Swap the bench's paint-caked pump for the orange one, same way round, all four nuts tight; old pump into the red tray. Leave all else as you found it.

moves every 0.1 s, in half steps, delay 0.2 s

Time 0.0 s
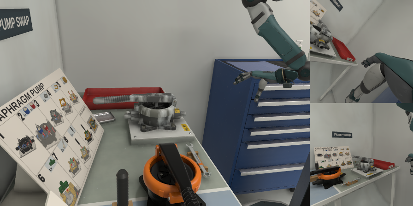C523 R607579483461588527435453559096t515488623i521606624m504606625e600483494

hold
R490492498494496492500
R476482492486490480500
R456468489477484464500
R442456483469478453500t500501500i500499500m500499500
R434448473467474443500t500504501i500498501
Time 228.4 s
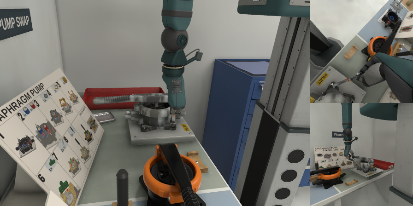C523 R519575417496579561511561422000t516544622i517553624m506546562e523428413

R611498576498378498500
R588498594498384498500
R560498599498394496500
R537496573498426498500
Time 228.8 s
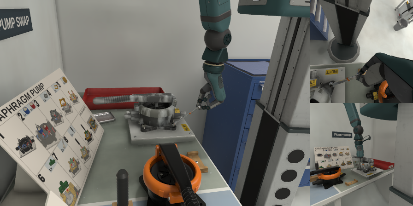C523 R544574427448580529572559464000t516544622i517553624m506546562e527429404

R519496532
R512488498500496500500
R516478490
R509480470500526502500
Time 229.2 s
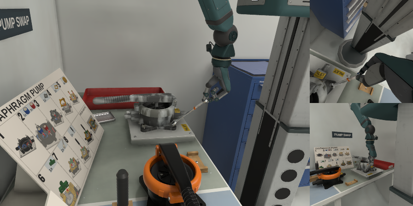C523 R550574439442581504581558496000t516544622i517553624m506546562e519437417

R487490438498564504500
R462500411498592506500
R432500403498608504500
R400500414500616500500
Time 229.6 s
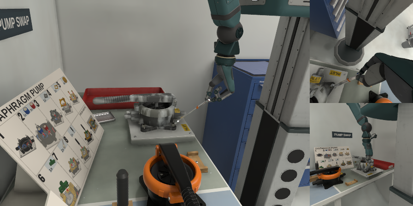C523 R550570430444580521575560472000t516544622i517553624m506546562e526431406

R377500434500620500500
R363500458500620500500
R360500484500618500500
R356500515500620500500
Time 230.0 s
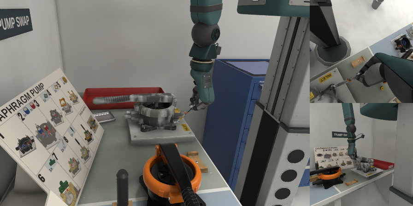C523 R531571416477580556530560426000t516544622i517553624m506546562e530423404

R367500546500618502500
R387500562500604502500
R437500543500562502500
hold
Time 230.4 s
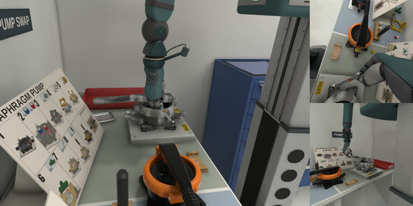C523 R504571420527580554465561429000t516544622i517553624m506546562e520426420

hold
hold
R500500502
hold
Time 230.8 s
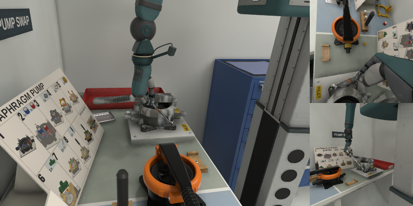C523 R500571423536580548453560436000t516544622i517553624m506546562e517427427

R496510508502500494500
R492524514504502486500
R494528518504502486500
R502526514502498492500
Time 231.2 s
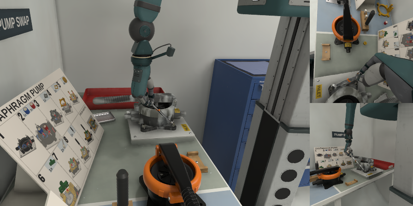C523 R500571424537579549453561436000t516544622i517553624m506546562e517428427

R536512485498464500500
R579500455496418504500
R613494446494388504500
R627494464494380504500
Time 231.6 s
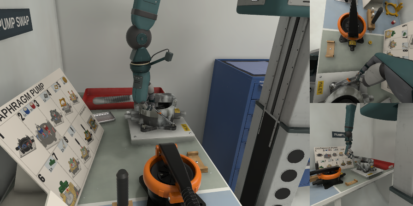C523 R502576424533577555467564430000t516544622i517553624m506546562e516434427

R630494492494378502500
R632498518496376502500
R629500542498376500500
R617500568498378498500
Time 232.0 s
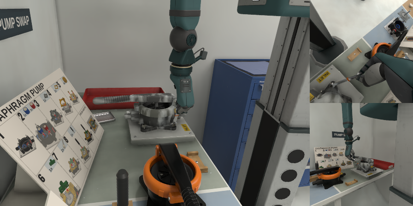C523 R526574418480580557531561426000t516544622i517553624m506546562e525427410

R594500586500384498500
R568498601498390496500
R544498587498412498500
R519500544
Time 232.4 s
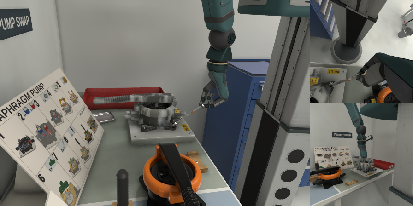C523 R547574430445581522576559474000t516544622i517553624m506546562e527431405

R506494506500490500500
R508484492
R512480480500516502500
R497486450498552506500
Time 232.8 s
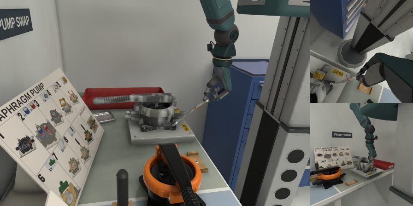C523 R551573438442582505581558496000t516544622i517553624m506546562e520436415

R471496419498584506500
R438500403498604504500
R408500408500614502500
R381500428500620500500
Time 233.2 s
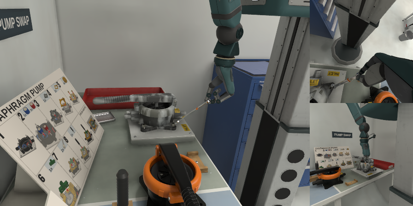C523 R549570427447580528571560463000t516544622i517553624m506546562e529430403

R367500452500620500500
R360500478500620500500
R358498506500620502500
R363500536500618502500
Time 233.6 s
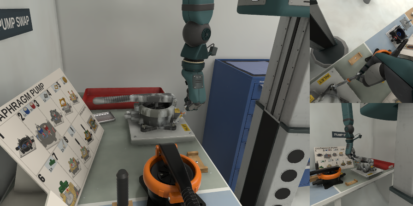C523 R526571415486580559519560422000t516544622i517553624m506546562e529423406

R379500562500612502500
R423500553500576502500
hold
R498500502500504502500
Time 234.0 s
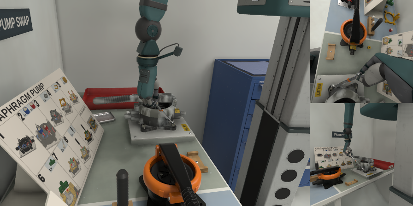C523 R501571423533580550456560433000t516544622i517553624m506546562e519427423

hold
hold
R496514506502498492500
R492530510506500482500
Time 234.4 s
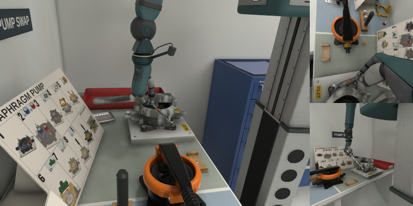C523 R500571424536580548452560436000t516544622i517553624m506546562e517427427

R498530512
R508524508502494494500
R544508479498456502500
R583496453494412504500
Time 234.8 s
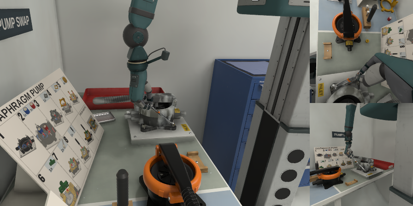C523 R499575425542576550457565437000t516544622i517553624m506546562e515434428

R619494448494384504500t503525487
R629494470494378504500
R632494498494378502500
R630496524496378502500
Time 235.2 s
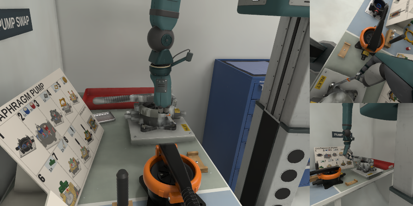C523 R515575418504578562501562421000t516544622i517553624m506546562e520430417

R625500548498378500500
R613500572498378498500
R590500590500384498500
R564498601498392496500
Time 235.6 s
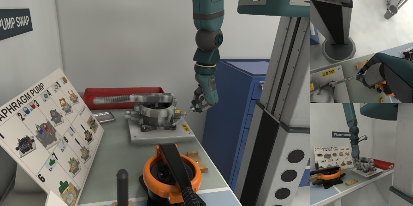C523 R539574422456580541561560448000t516544622i517553624m506546562e528428405

R537498579498420498500
R515498536
R504492502500494500500
R510482490
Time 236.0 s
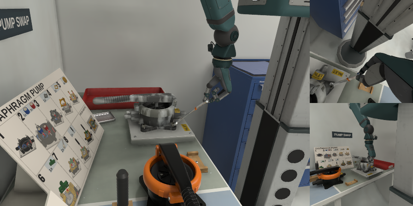C523 R551573438442582505581558495000t516544622i517553624m506546562e520435414

R512482474500522504500
R491490442498560506500
R462498413498590506500
R434500403498608504500
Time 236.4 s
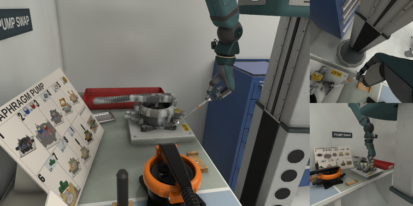C523 R552571436442581509581558491000t516544622i517553624m506546562e523433410

R404498414498616502500
R381500434500618500500
R367500458500618500500
R358500482500620500500
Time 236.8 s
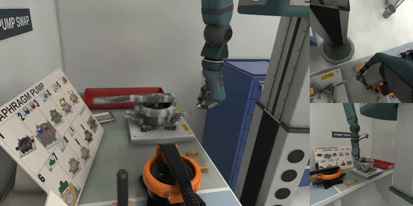C523 R538570417465580549546560435000t516544622i517553624m506546562e532424402

R356500513500620500500
R363500544500618500500
R383500562500608502500
R431500547500568502500
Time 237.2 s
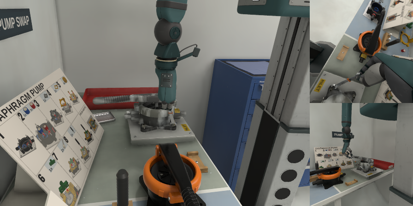C523 R514571415508580560490561421000t516544622i517553624m506546562e523425415

hold
R502498500500502502500
hold
R498504502500498498500
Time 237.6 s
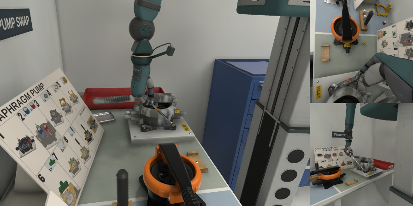C523 R500571423537580548452560437000t516544622i517553624m506546562e517428427

R496516510502498490500
R496526514504498484500
R500528516504500488500
R512518506500490496500
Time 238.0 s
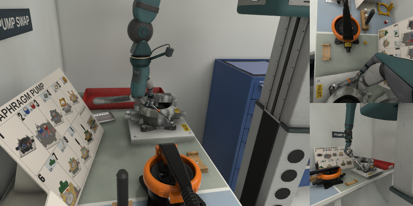C523 R499573425539578549455563437000t516544622i517553624m506546562e517429427

R550504475496448502500
R591496448494404504500
R619494448494382504500
R630494472494378504500
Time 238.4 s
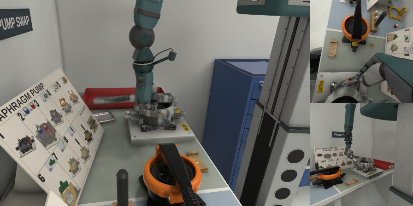C523 R505575423529577557473563428000t516544622i517553624m506546562e516432425

R628494500494378502500
R626496526496378500500
R623500550498378500500
R607498574498380498500
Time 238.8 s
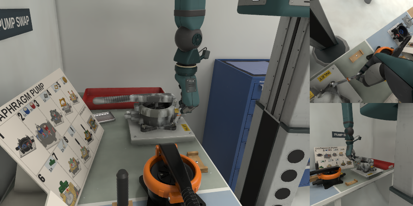C523 R528574418475580555537560429000t516544622i517553624m506546562e525427409

R586498591498388498500
R560498597498398498500
R533498567498430498500
R510496524500472498500
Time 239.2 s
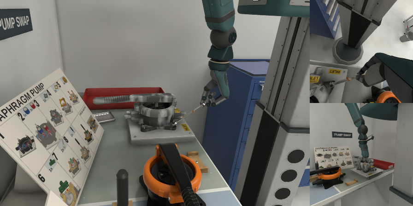C523 R548573432444581518578559479000t516544622i517553624m506546562e526431406

R506490498500498500500
R516482492500504502500
R509482468500530504500
R485490436498568506500
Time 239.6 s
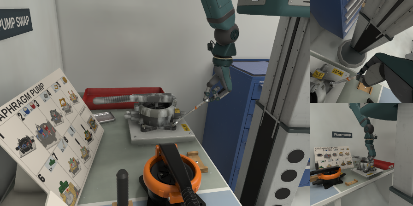C523 R551572437442581506581558495000t516544622i517553624m506546562e520435414

R454498409498596506500
R426500407498608502500
R399498420498616500500
R377498440498620500500
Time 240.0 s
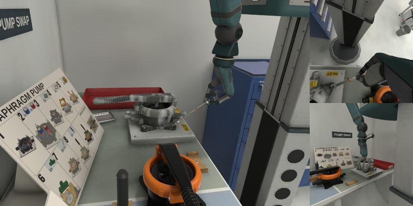C523 R549570427447580528571560463000t516544622i517553624m506546562e530428402

R365500462500620500500
R358500488500620500500
R360500518500618500500
R365502550500618500500
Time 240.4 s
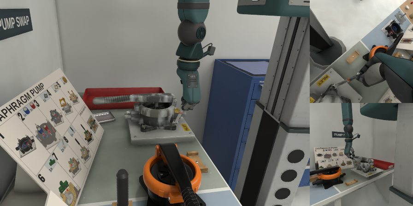C523 R523570414492580560511560421000t516544622i517553624m506546562e528423408

R393500562500602502500
R443500541500558502500
hold
R504500500500500502500
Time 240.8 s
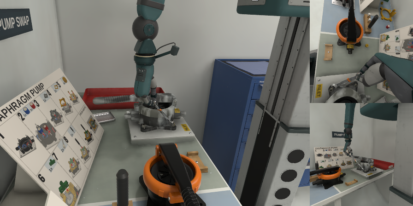C523 R501570422533580551457561433000t516544622i517553624m506546562e518427425

hold
hold
R494516508504500490500
R492528514506500482500
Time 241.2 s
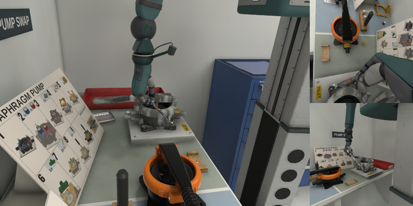C523 R500570424536580548451560437000t516544622i517553624m506546562e518427427

R496528518504500486500
R508522508502492494500
R546506477496452502500
R585496448494408504500
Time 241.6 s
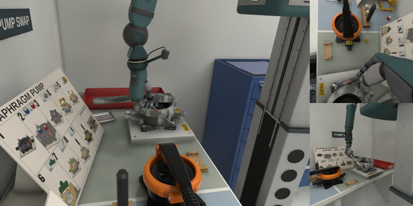C523 R499575427543575550457565438000t516544622i517553624m506546562e515433429

R617492446494384506500
R627494468494378504500
R628492496494378502500
R628496522496378502500
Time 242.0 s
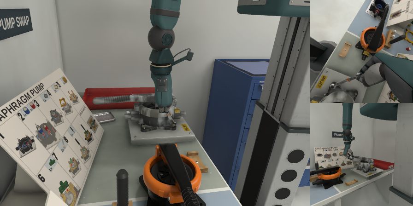C523 R516575418504579562502562421000t516544622i517553624m506546562e520429417

R623496548496378500500
R609496572498378498500
R588498586498386498500
R566498595498394498500
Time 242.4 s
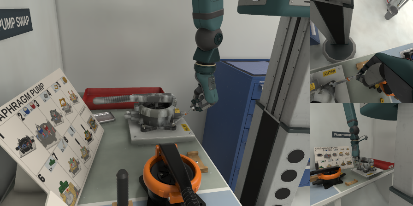C523 R539574423456580540562560449000t516544622i517553624m506546562e528427405

R539496573498424498500
R517494530500468498500
R510488498
R516480490
